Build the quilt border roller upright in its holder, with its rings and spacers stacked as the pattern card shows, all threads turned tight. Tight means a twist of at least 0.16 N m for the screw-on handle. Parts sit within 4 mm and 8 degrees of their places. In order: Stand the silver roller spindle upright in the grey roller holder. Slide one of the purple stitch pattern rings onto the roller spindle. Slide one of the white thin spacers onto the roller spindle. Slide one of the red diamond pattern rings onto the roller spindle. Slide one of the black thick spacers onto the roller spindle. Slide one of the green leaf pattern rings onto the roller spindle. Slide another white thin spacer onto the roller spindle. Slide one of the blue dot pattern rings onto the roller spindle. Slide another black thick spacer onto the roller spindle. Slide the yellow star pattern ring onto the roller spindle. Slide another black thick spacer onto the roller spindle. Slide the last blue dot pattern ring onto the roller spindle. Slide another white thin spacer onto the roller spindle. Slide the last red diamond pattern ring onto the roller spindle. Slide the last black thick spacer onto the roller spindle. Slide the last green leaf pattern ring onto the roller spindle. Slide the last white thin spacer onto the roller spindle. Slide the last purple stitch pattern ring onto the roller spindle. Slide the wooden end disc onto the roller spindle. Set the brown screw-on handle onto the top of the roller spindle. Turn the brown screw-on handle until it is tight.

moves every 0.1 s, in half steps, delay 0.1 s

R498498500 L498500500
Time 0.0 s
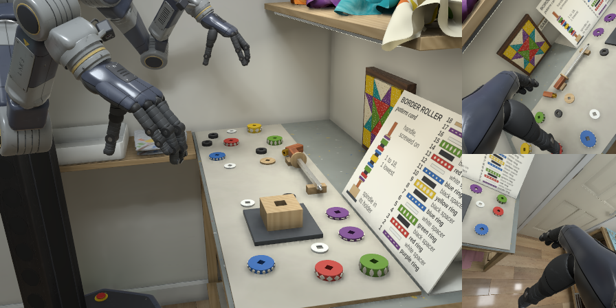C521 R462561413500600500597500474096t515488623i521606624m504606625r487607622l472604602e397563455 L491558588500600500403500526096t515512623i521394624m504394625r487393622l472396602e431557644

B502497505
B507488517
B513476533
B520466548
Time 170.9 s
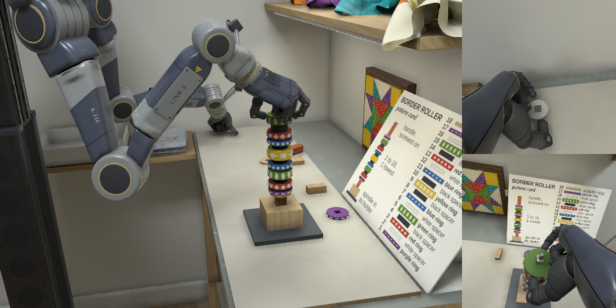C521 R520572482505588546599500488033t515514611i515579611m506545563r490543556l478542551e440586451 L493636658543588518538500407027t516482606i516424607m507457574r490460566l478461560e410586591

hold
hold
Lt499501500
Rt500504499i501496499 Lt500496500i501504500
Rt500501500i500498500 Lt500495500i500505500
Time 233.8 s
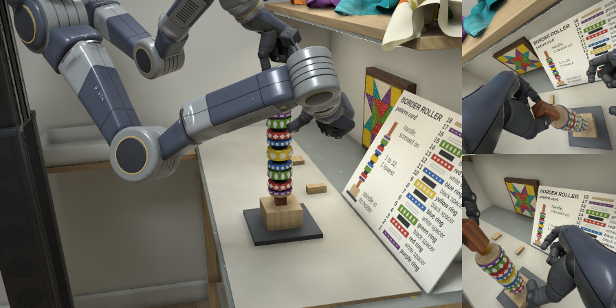C521 R533570459467570563589500546038t515510614i515583615m506543574r490540566l478539559e459567428 L520549481500600500406500465011t516472624i515437625m507456566r490459558l479460553e455547521

L496498502500606500500
L498498502500606500500t501479494m499499498r500499499l500499499
L498498502500604500500
L496498502498604500500
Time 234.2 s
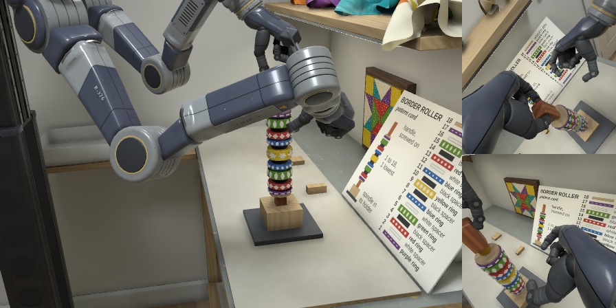C521 R533570459467570563589500546038t515510614i515583615m506543574r490540566l478539559e459567428 L520549481500600501409500542011t516472624i515437625m506455563r490458557l478459551e457553530

L496498502498604502500r499499499
L498498502500604502500
L498498502500606502500
L496498502498606502500
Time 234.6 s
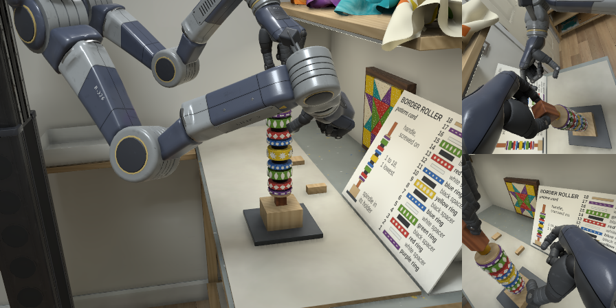C521 R533570459467570563589500546038t515510614i515583615m506543574r490540566l478539559e459567428 L520549481500600501465499594011t516472624i515437625m506455563r490458556l478458551e464546535

L496498502498592502500
L496498502498572500500
L496498502498560500500
L496498502500554500500
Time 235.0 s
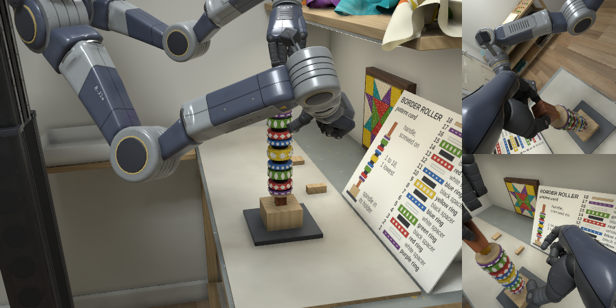C521 R533570459467570563589500546038t515510614i515583615m506543574r490540566l478539559e459568428 L520549481500600500527500596011t516472624i515437625m506455563r490458556l478458551e470530535

L494498504500536500500
hold
hold
hold
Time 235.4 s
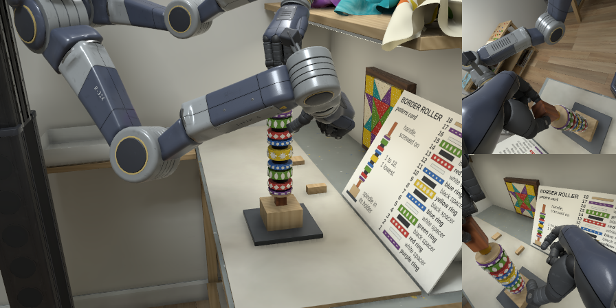C521 R533570459467570563589500546038t515510614i515583615m506543574r490540566l478539559e459568428 L520549481500600500547500588011t516472624i515437625m506455563r490458556l478458551e471522535

L496498502500498500500t500488497i502511497
L496498502500494500500t500499500i500501500
L494498502500480500500t500501500i500499500
L494498502500462500500t500502500i500498500
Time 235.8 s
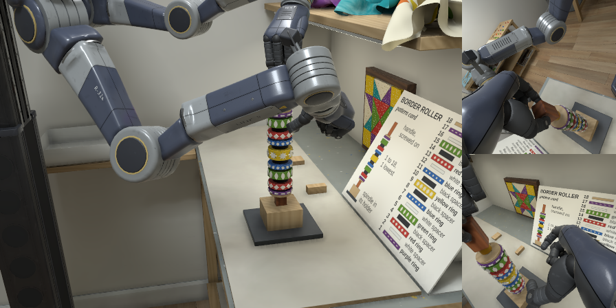C521 R533570459467570563589500546038t515510614i515583615m506543574r490540566l478539559e459568428 L520549481500600500543500590013t515473625i515436626m506455563r490458556l478458551e471526535

L496500502500442500500t501503500i500497500
L498500502500426500500t501507500i500493500m500500502r500501502l500501501
L496500502500416500500t500507500i500492500m500502504r500501504l501502503
L496498502500408500500t499504500m500502508l501502505e465566490
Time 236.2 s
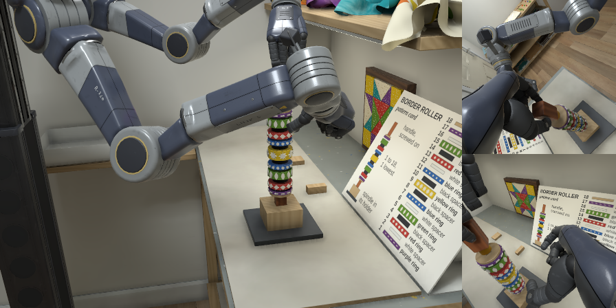C521 R533570459467570563589500546038t515510614i515583615m506543574r490540566l478539559e459568428 L520549481500600500498500600021t516479625i515430626m506455564r490458557l478459552e466543536

L496498502500402500500m500501507r500501506
L498498500500402500500m500500506
L498498500500402500500r500501505l500500502
L498498502502402500500m500500502r500500502
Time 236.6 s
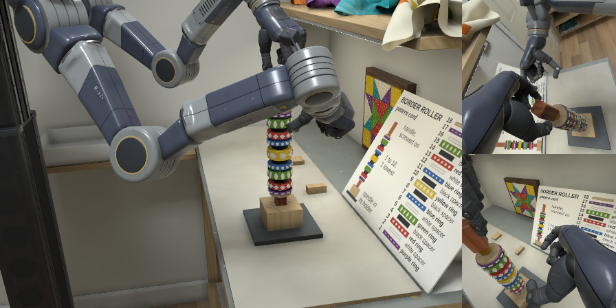C521 R533570459467570563589500546038t515510614i515583615m506543574r490540566l478539559e459568428 L520549481500600499432500573025t515481625i515426626m506457573r490460563l479461556e459553532

L498498502502402500500r500500502l500500502
L498498502502402498500
L496498502502400500500l500500502
L496498502502400500500l501500501
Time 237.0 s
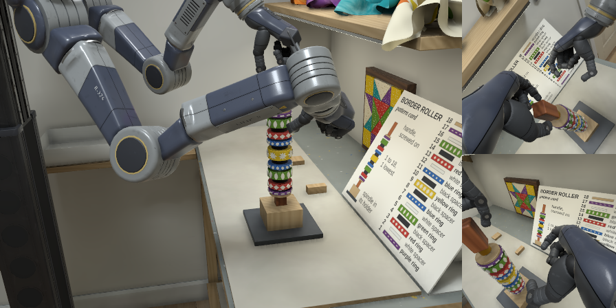C521 R533570459467570563589500546038t515510614i515583615m506543574r490540566l478539559e459567428 L520549481500600499400500508025t515481625i515426626m506457574r490460566l478461558e455551525

L498498502502402500500
L498498502502402500500
L496496502502414500500
L496496502500434498500
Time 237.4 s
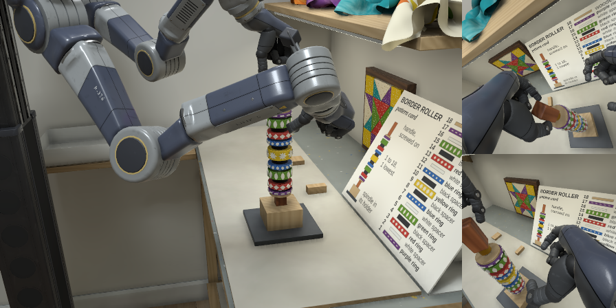C521 R533570459467570563589500546038t515510614i515583615m506543574r490540566l478539559e459567428 L520549481500600500420500439025t515481625i515426626m506457574r490460566l479461559e454536515

L496498502500446500500
L496500504500450500500
L496498504500464500500
hold
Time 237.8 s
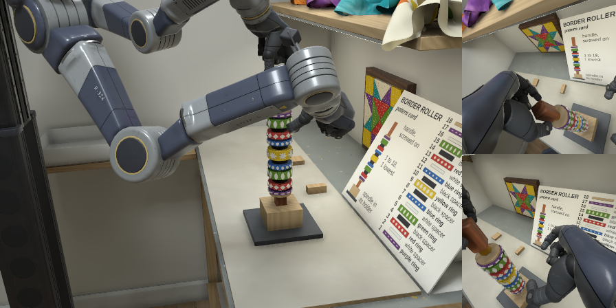C521 R533570459467570563589500546038t515510614i515583615m506543574r490540566l478539559e459568428 L520549481500600500451500413025t515481625i515426626m506457574r490460566l479461559e455520512

hold
hold
Lt500498500i500502500
Lt500494500i500505500
Li500505500
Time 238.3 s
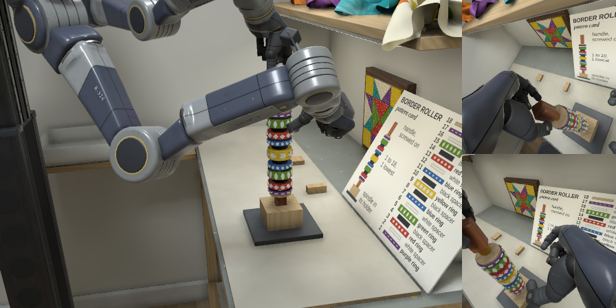C521 R533570459467570563589500546038t515510614i515583615m506543574r490540566l478539559e459568428 L520549481500600500453500412023t515480625i515426626m506457574r490460566l479461559e455520511

Lt500495500i500506500
Lt500495500i500506500
Lt500495500i500506500
Lt500495500i500506500
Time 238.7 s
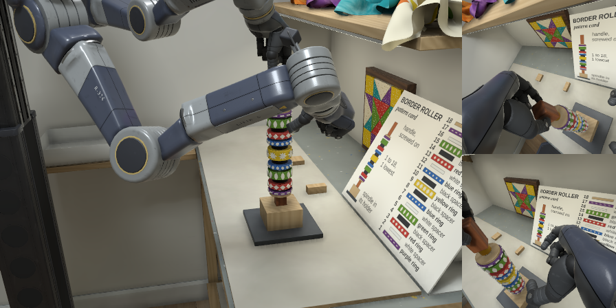C521 R533570459467570563589500546038t515510614i515583615m506543574r490540566l478539559e459568428 L520549481500600500453500412014t515474625i515433626m506457574r490460566l479461559e455520511

Lt500498499i500503499
Lt500490497i501511497m500500499r500500498l500500499
Lt501482494i502518494m500500497r500500497l500500497
Lt502478493i503521493
L496498502500514498500m500500497r500500497l501500497
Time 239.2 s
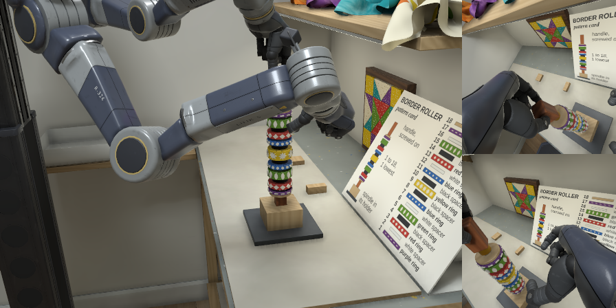C521 R533570459467570563589500546038t515510614i515583615m506543574r490540566l478539559e459568428 L520549481500600500453500412010t515472624i515436625m506457572r490460564l479461557e455520511

L496498502500534498500t502478493i504521492m500500497r500500497
L496498504498548500500m500500497l501499498
L496498504498550500500m500500497r500500497l500500498
L496498502500562500500
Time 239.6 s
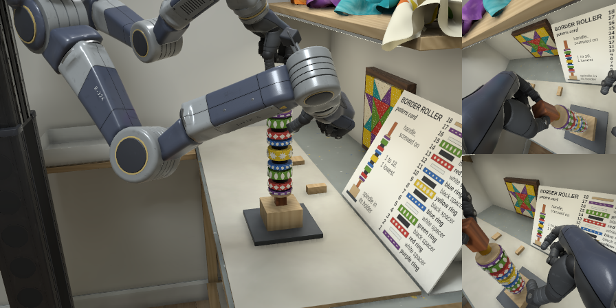C521 R533570459467570563589500546038t515510614i515583615m506543574r490540566l478539559e459568428 L520549481500600499428500430010t515472624i516437625m506457568r490460560l479460554e454535515

L496498502500584500500m500500497r500499497l500500498
L498498502500598500500
L498498502500604500500m500500497r500499498l500499498
L496498502500604500500
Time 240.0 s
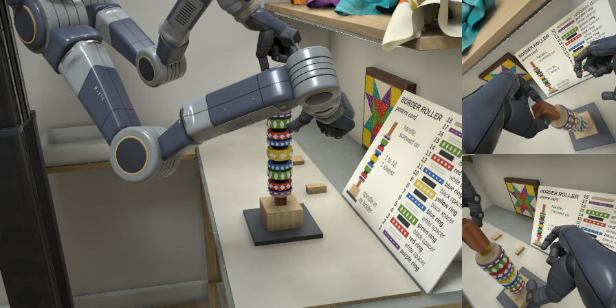C521 R533570459467570563589500546038t515510614i515583615m506543574r490540566l478539559e459568428 L520549481500600500400500492010t515472624i516437625m506456565r490459558l479460552e455549523

L496500502500604500500
L496500502500604500500m500499499r500499499l500499499
L498498502498606500500
L498500502498606502500
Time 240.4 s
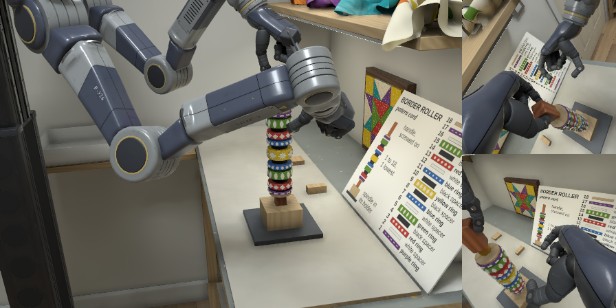C521 R533570459467570563589500546038t515510614i515583615m506543574r490540566l478539559e459568428 L520549481500600501424500565011t515472624i516437625m506456563r490458556l478459551e458553532

L498500502498604502500r499498499
L496498502500604502500
L496498502500604502500
L496498502498594502500
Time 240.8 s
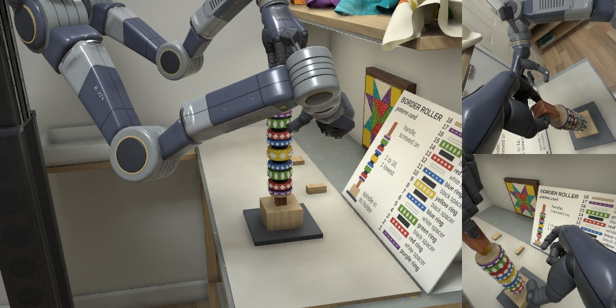C521 R533570459467570563589500546038t515510614i515583615m506543574r490540566l478539559e459568428 L520549481500600501491499600011t515472624i516437625m506455563r490457556l478458550e466542535

L496498502498576502500
L496498504500562500500
L496498504500556500500
L494498502500538500500
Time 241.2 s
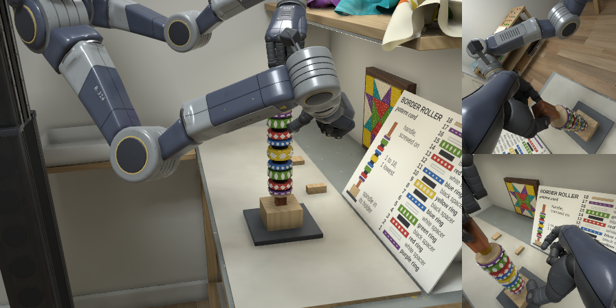C521 R533570459467570563589500546038t515510614i515583615m506543574r490540566l478539559e459568428 L520549481500600501541500591011t515472624i516437625m506455563r490457556l478458550e471525535

L494498502
hold
hold
L496498504498498500500t502486496i501512496
